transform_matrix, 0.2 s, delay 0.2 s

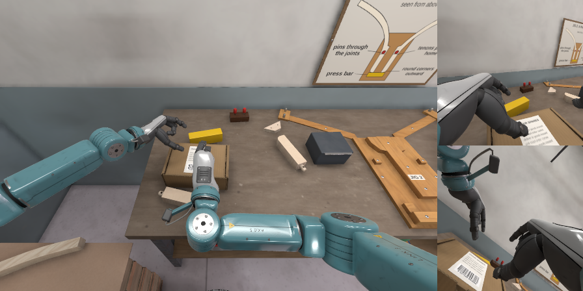R 485 46 945, 78 2 -63, 63 -5 78, 46, tips 15 5 125, 15 89 126, 7 44 74. L 586 124 933, 14 -72 -68, -98 1 -21, 51, tips 14 -1 124, 15 -91 126, 6 -43 74. Base. Head 0 48. Camera 140 1 1383, 67 0 -74, 0 -100 0
right matrix: 0.016 0.628 0.778 0.485 0.998 -0.053 0.022 0.046 0.055 0.777 -0.628 0.945; gripper: 0.046; thumb: 0.015 0.005 0.125; index: 0.015 0.089 0.126; middle: 0.007 0.044 0.074
left matrix: -0.160 -0.977 0.142 0.586 -0.691 0.008 -0.723 0.124 0.705 -0.214 -0.676 0.933; gripper: 0.051; thumb: 0.014 -0.001 0.124; index: 0.015 -0.091 0.126; middle: 0.006 -0.043 0.074
base: 0.000 0.000 0.000
head: 0.003 0.838

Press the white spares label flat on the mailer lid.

right matrix: -0.082 0.643 0.762 0.463 0.979 -0.091 0.182 -0.014 0.186 0.761 -0.622 0.968; gripper: 0.055; thumb: 0.015 -0.001 0.125; index: 0.015 0.094 0.126
left matrix: 0.101 -0.967 0.233 0.554 -0.629 -0.243 -0.738 0.205 0.771 -0.072 -0.633 0.964; gripper: 0.055; thumb: 0.015 0.002 0.124; index: 0.016 -0.094 0.125
